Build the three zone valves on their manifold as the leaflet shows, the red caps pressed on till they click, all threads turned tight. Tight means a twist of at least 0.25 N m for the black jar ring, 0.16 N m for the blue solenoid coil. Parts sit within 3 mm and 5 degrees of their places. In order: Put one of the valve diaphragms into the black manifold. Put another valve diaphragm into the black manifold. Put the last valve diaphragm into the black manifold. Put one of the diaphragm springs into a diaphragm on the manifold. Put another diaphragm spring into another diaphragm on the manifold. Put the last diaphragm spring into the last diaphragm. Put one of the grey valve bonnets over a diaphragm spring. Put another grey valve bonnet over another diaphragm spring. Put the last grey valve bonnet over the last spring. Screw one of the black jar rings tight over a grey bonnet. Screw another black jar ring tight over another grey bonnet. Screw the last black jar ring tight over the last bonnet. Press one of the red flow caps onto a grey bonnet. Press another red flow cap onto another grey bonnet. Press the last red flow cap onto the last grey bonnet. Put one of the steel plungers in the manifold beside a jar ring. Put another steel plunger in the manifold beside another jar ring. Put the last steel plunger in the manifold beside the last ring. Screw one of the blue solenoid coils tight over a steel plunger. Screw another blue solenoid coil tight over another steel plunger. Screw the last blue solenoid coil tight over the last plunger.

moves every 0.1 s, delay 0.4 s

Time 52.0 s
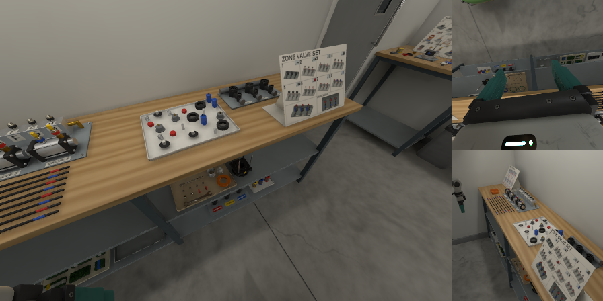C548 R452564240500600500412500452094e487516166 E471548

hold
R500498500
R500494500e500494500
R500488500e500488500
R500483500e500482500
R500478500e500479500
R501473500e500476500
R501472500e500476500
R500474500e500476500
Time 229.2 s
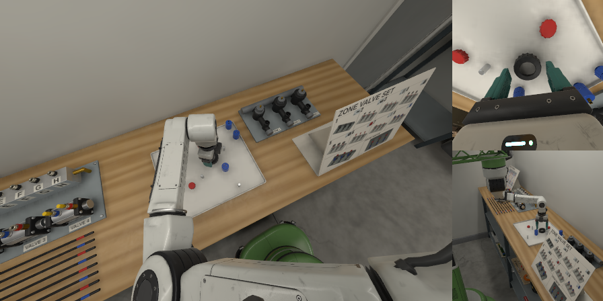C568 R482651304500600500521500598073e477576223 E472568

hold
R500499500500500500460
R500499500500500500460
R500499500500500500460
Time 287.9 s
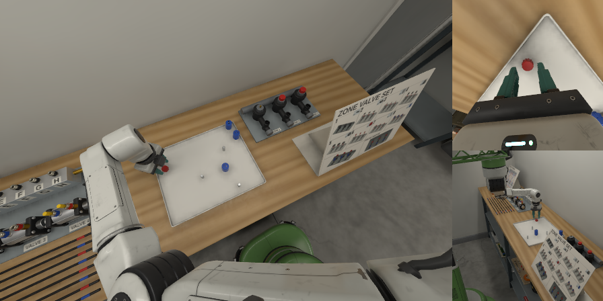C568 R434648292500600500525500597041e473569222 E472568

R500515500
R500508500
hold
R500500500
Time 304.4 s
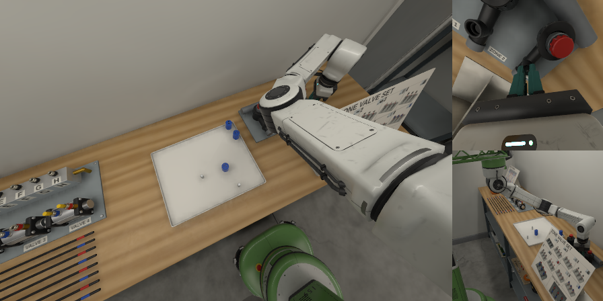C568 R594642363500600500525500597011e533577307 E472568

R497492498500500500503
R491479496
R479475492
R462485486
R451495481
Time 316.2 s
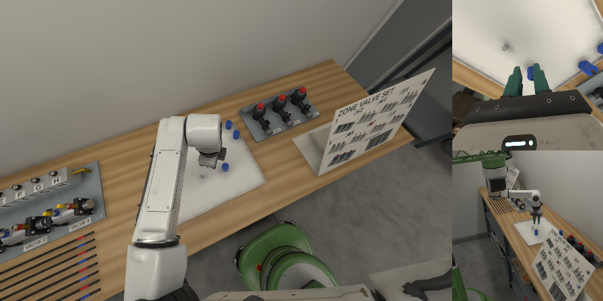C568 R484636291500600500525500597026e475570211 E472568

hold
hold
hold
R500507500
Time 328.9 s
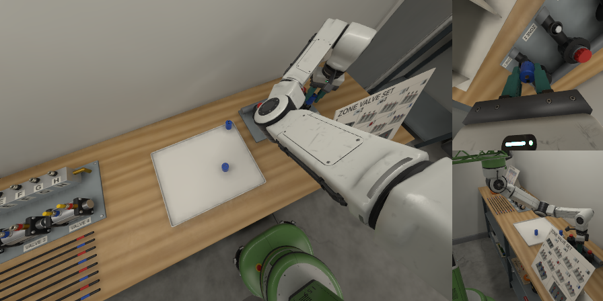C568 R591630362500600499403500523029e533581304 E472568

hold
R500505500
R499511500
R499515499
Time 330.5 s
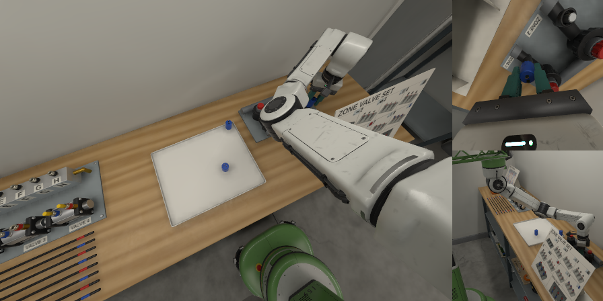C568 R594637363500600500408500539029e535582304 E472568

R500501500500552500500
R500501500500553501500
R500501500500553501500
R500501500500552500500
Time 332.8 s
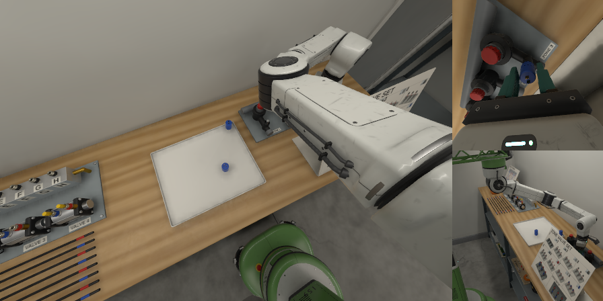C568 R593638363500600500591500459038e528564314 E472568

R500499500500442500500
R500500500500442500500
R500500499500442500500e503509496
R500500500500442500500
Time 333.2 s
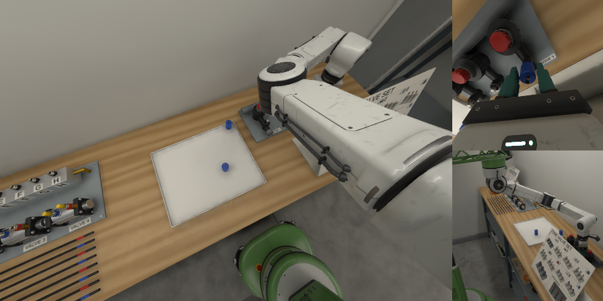C568 R594638363500600500600500509038e529566313 E472568

R500499500500443500500
R500500500500443501500
R500500499500442501500
R500500500500442500500e504511494
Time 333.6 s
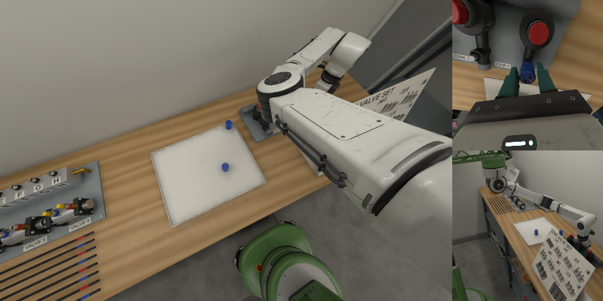C568 R593638363501600500568500573038e530571310 E472568

R500500500500443500500
R501500500500443500500
R501499499500442500500
R500499499500442500500e506510493
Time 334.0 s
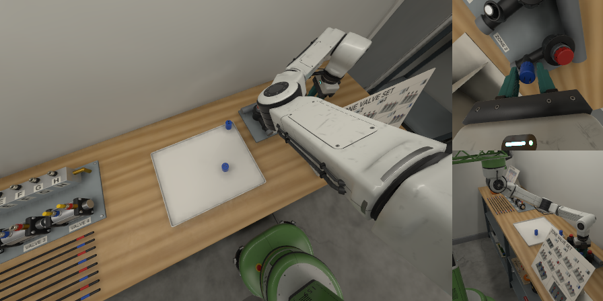C568 R593638363500600500481500598038e531576308 E472568

R500500500500443500500
R500500500500443500500
R500500500500442500500
R500499500500442500500
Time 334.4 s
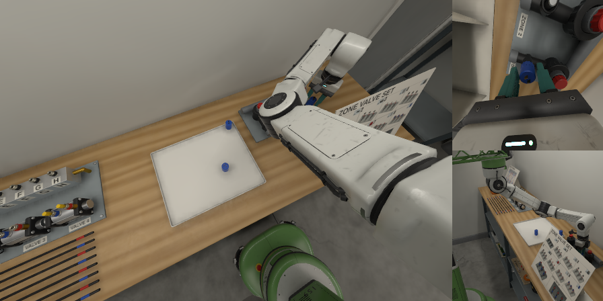C568 R593638363500600500415501552038e534581305 E472568

R500500500500443501500e508509494
R501500499500443501500
R500499500501442500500
R500500500501442500500
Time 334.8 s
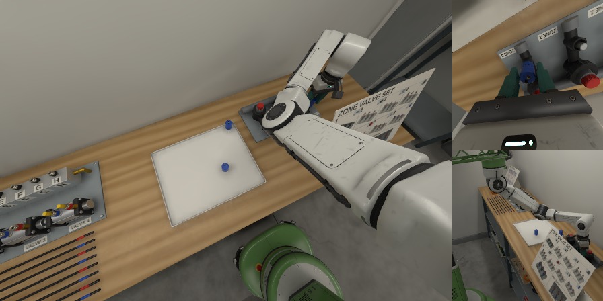C568 R593638363500600500404500472038e537586302 E472568

R500500500500443500500e510508493
R501500500500443500500
R500500500501442500500
R500500499500446500500
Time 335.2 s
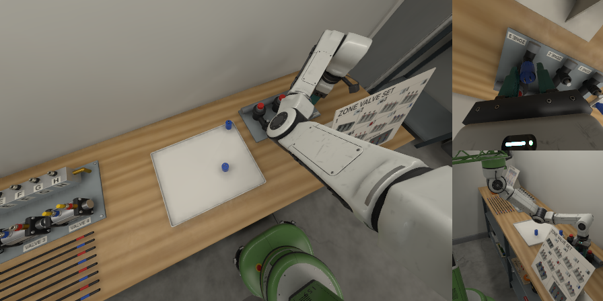C568 R593637363500600500456500410038e541590299 E472568

R500500500500466500500
R500499500500487500500
hold
R500500500500500500462
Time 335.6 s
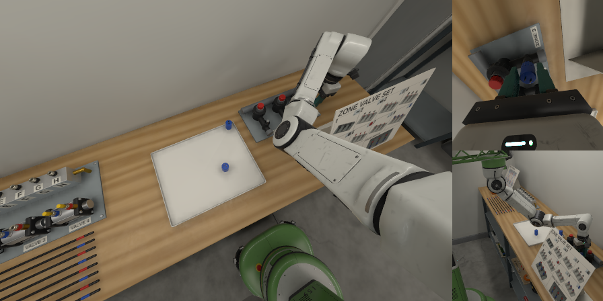C568 R594638363500600500537500407038e546593295 E472568

R500500500
hold
hold
hold
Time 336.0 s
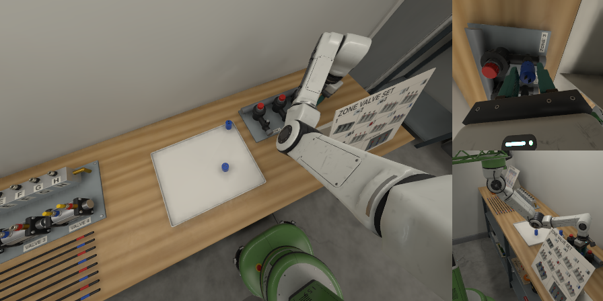C568 R593638363500600500564500423038e548595294 E472568

hold
hold
hold
R500500500500523500500e492495504
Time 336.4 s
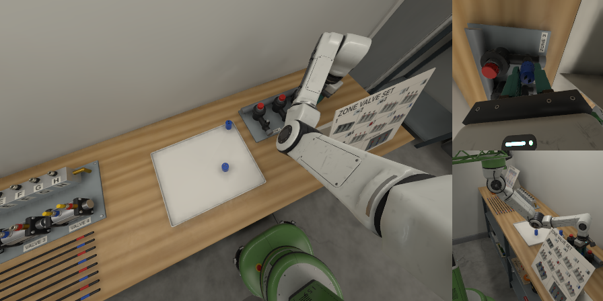C568 R593638363500600500563500423029e548595294 E472568

R500500500500546500500
R500500500500557500500
R500500500500558501500
R500500500500558500500e488491508
R500500500500558500500
R500500500500557500500
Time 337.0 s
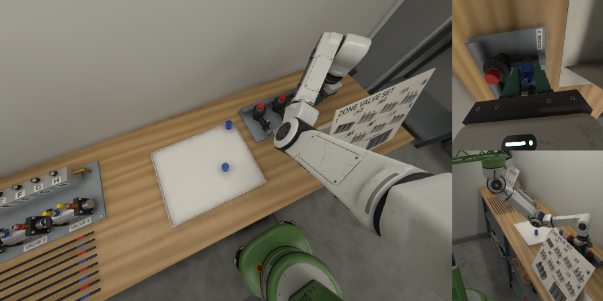C568 R593638363500600500536500407029e546593296 E472568

R500500500500557500500
R500500500500558500500e489488508
R500500500500558500500
R500500500500558500500
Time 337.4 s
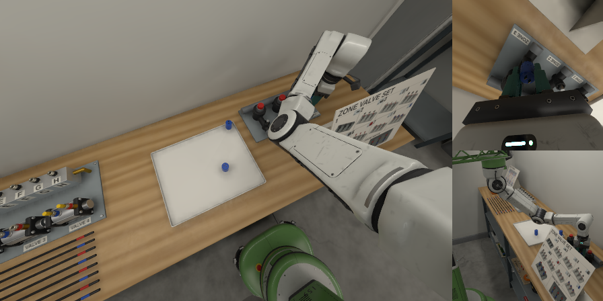C568 R594638363500600500455500411029e541589299 E472568

R500500500501558500500
R500500500501557500500e491488508
R500500500500557500500
R500500500500558501500
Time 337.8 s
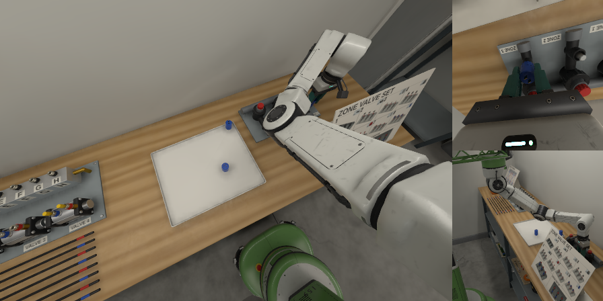C568 R593638363500600500404500473029e537585302 E472568

R500500500500558501500
R500500500500558500500e494487508
R500500500500558500500
R500500500500557500500
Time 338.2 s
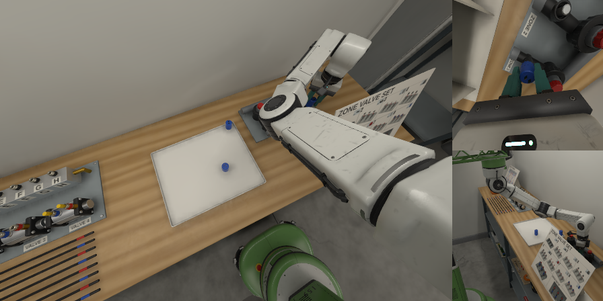C568 R594638363501600500415500553029e534580305 E472568

R500500500500557500500
R500500500500558500500e496487507
R500500500500558500500
R500500500500558500500
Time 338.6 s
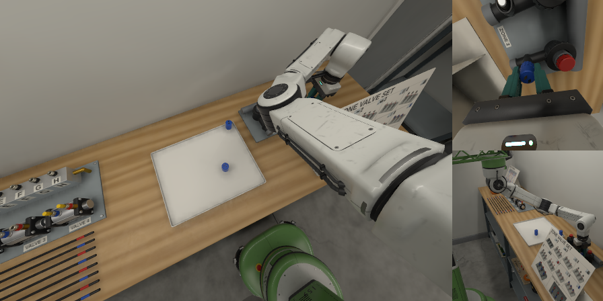C568 R594638363501600500482500598029e531575308 E472568

R500500500500557500500
R500500500501557500500e498488506
R500500500501558500500
R500500500500558500500
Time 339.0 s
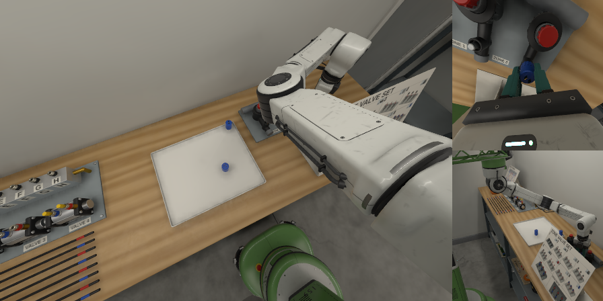C568 R594638363500600499561500579029e530570311 E472568

R500500500500554500510
R500500500500535500509
hold
hold
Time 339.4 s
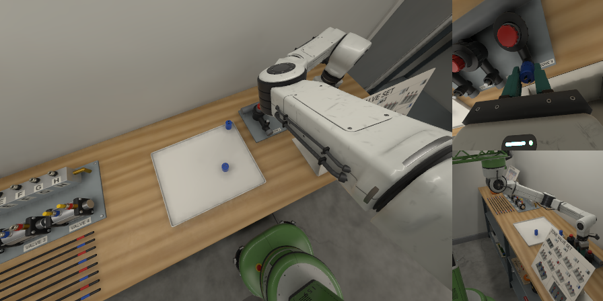C568 R594638363500600500600500509029e529566313 E472568

hold
hold
hold
hold
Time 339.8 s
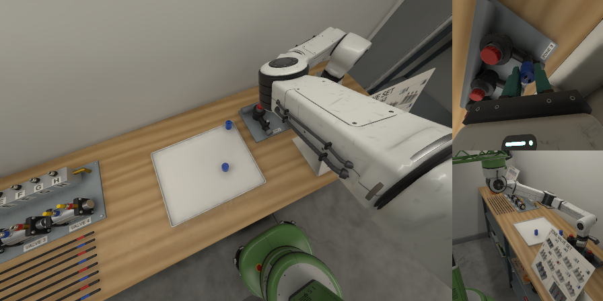C568 R593638363500600500591500458034e529564314 E472568

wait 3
R500500500500477500500
R500500500500454500500e500505498
R500500500500444500500
R500499500500443500500
R500500499500442500500
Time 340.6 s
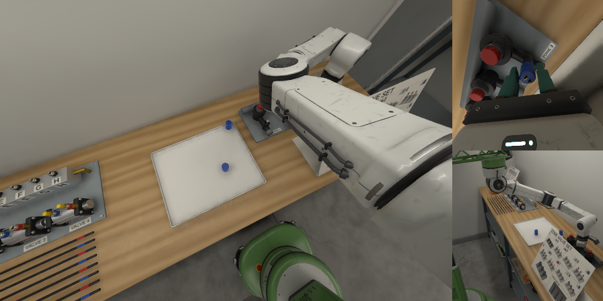C568 R593638363500600500591500459038e529564314 E472568

R500500500500442501500
R500500500500442501500e503508496
R500499500501443500500
R500499499501443500500
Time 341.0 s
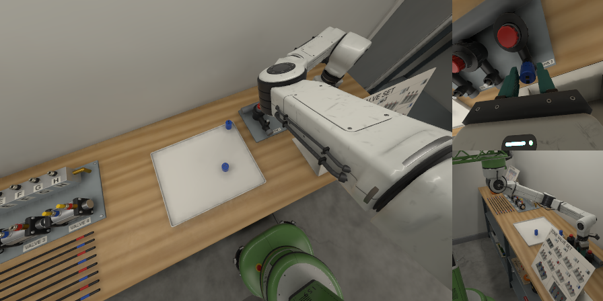C568 R593638363500600499596500529038e529567312 E472568

R500500500500442500500
R501500500500442500500e505510495
R500500500500442500500
R500499500500443500500
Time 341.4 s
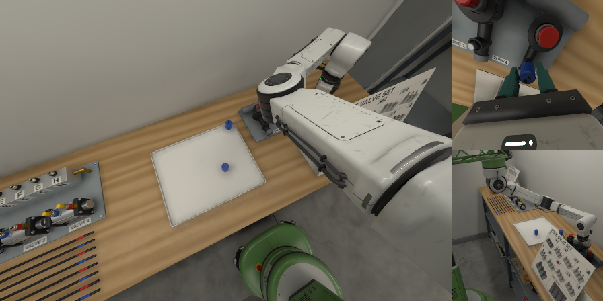C568 R593638363500600500542500591038e530571310 E472568

R500500500500443500500
R501500500500443500500e506510494
R501500499500442500500
R500499500500442500500
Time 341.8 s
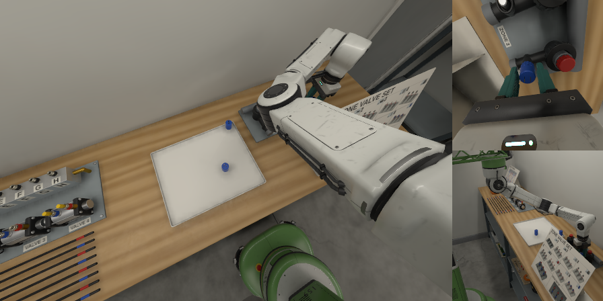C568 R593638363500600500461500592038e532576307 E472568

R500500500500442500500
R500500500500443500500
R500500499500443500500e508510493
R500500500501442500500
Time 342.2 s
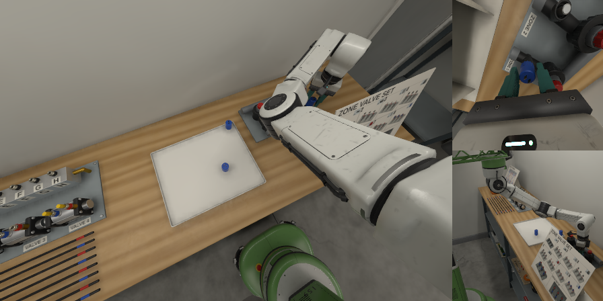C568 R593638363500600500406500534038e534581305 E472568

R500499500501442500500
R501499500500443500500
R500500500500443500500e510508494
R500500500500442500500
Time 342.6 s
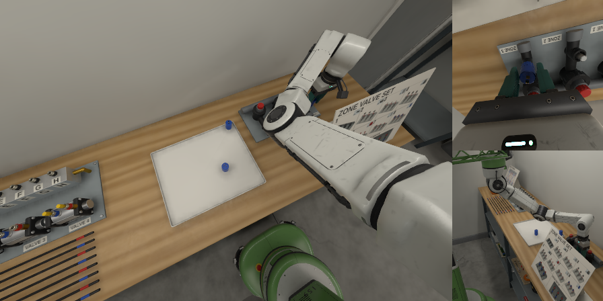C568 R593638363500600500412500453038e538586301 E472568

R500500499500442500500
R501500499500443500500
R500500500500447500500e509506495
R500499500500466500500
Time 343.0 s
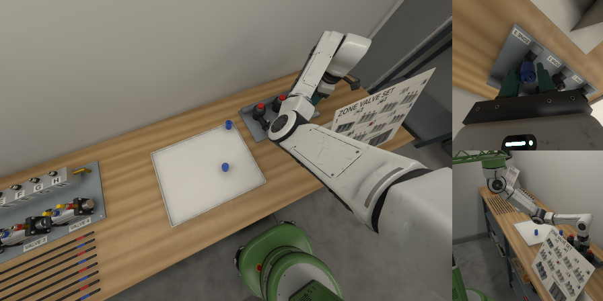C568 R593638363500600500475500403038e542591298 E472568

R500499500501486500500
hold
R499500500500500500462
hold
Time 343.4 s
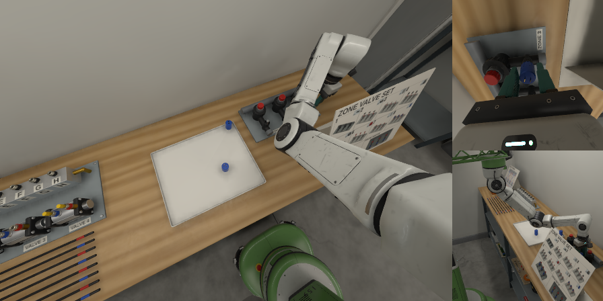C568 R593638363500600500546500411038e547594295 E472568

hold
hold
hold
hold
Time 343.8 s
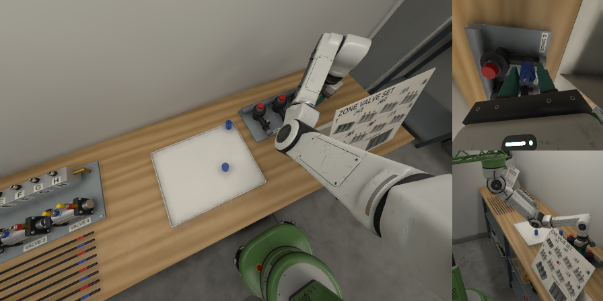C568 R593638363500600500564500423038e547594294 E472568

hold
hold
hold
hold
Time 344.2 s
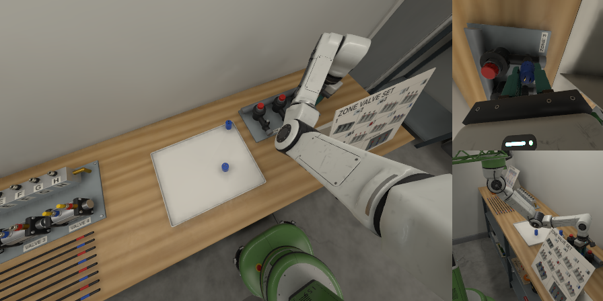C568 R593638362500600500563500423029e547594295 E472568

R500500500500523501500
R500500500500546501500
R500500500500557500500
R500500500500558500500e487491508
R500500500500558500500
R500500500500558500500
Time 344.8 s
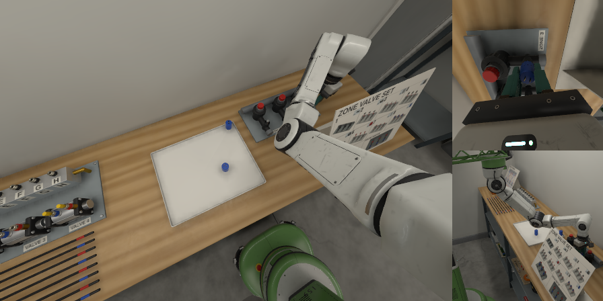C568 R593638363500600500546500411029e547594295 E472568

R500500500500558500500
R500500500500557500500e489488508
R500500500500557500500
R500500500500558501500
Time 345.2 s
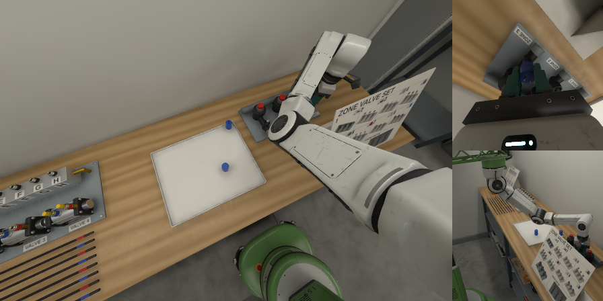C568 R593638363500600500465500406029e542590298 E472568

R500500500500558500500
R500500500500558500500e491488508
R500500500500557500500
R500500500500557500500
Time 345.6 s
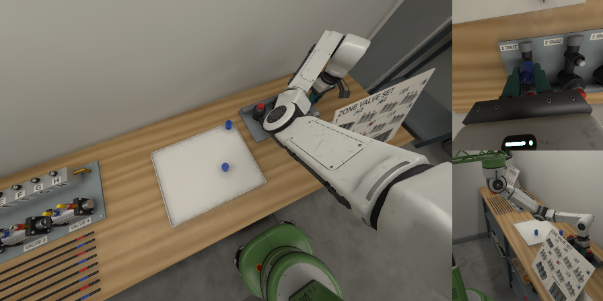C568 R593638363500600500407500463029e538586301 E472568

R500500500500558500500
R500500500500558500500e493487508
R500500500500558500500
R499500500500557500500
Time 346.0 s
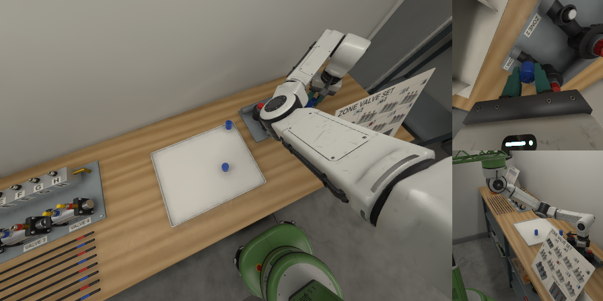C568 R594638363500600500406500534029e534581305 E472568

R499500500500557500500
R499500500500558500500e495486507
R499500500501558500500
R499500500501558501500
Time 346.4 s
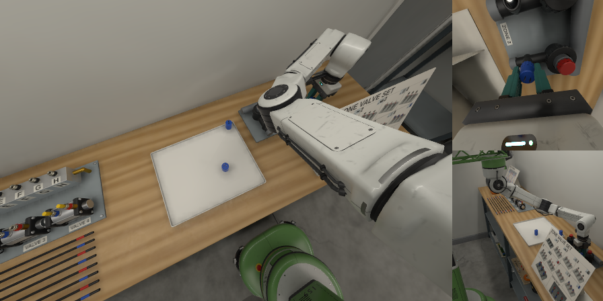C568 R594638363500600500472501596029e532576308 E472568

R499500500501558501500
R500500500500557501500
R500500500500557500500e498488506
R499500500500558500500
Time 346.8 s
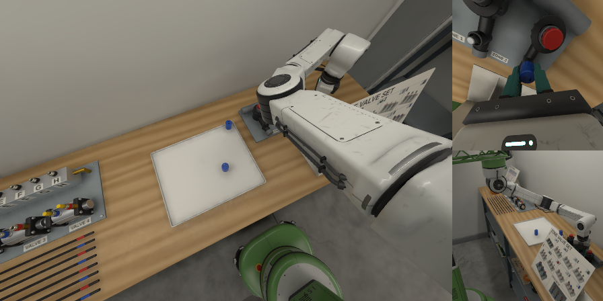C568 R594638362501600500552500585029e530571310 E472568

R499500500500558501500
R499500500500554500510
R500500500500535500509
hold
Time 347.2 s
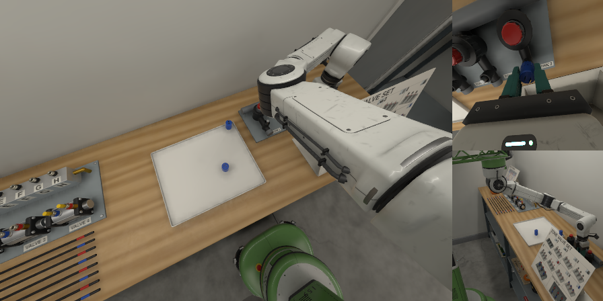C568 R594638362500600500598500519029e529567312 E472568

hold
hold
R500499500
hold
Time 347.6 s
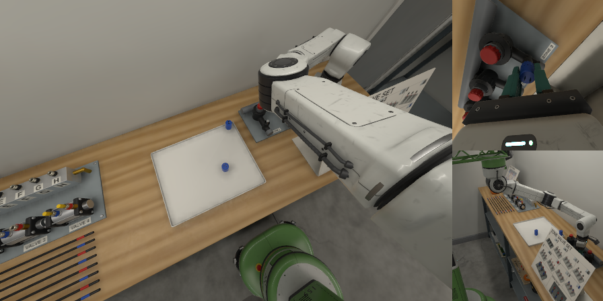C568 R593639362500600500591500458029e529564314 E472568

hold
R500500500500477500500
R500500500500454500500e501505498
R500500500500443500500
R500499500500443500500
R501500499500443500500
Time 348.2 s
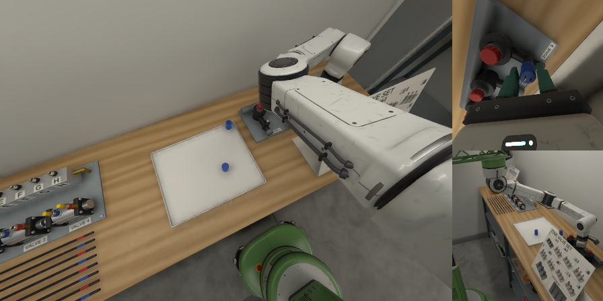C568 R593638363500600500591500458038e529564314 E472568

R500500500500442501500e503509496
R500500500500442501500
R500499500500442500500
R501499499501443500500e502510494
